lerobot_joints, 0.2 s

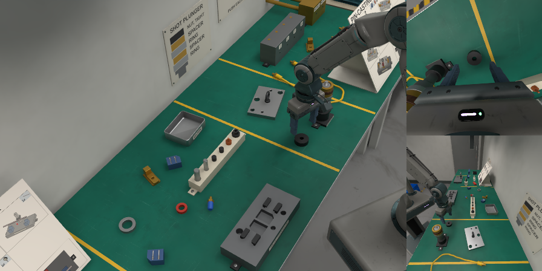R joints 1 26 16 116 -11 38 10, 497 92 79, 1 0 -100, -20 98 0, 72. Torso joints 477. Base. Camera -353 720 1117, 66 -23 -72, -40 -91 -8
{"j1.pos": 1.0, "j2.pos": 26.4, "j3.pos": 15.6, "j4.pos": 116.2, "j5.pos": -11.1, "j6.pos": 38.3, "j7.pos": 10.2, "grip.pos": 65, "t1.pos": 477.5, "forward.pos": 0.0, "left.pos": 0.0, "turn_left.pos": 0.0}

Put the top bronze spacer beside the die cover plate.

{"j1.pos": 2.8, "j2.pos": 21.3, "j3.pos": 16.9, "j4.pos": 114.1, "j5.pos": -8.5, "j6.pos": 44.9, "j7.pos": 7.9, "grip.pos": 65, "t1.pos": 477.5, "forward.pos": 0.0, "left.pos": 0.0, "turn_left.pos": 0.0}
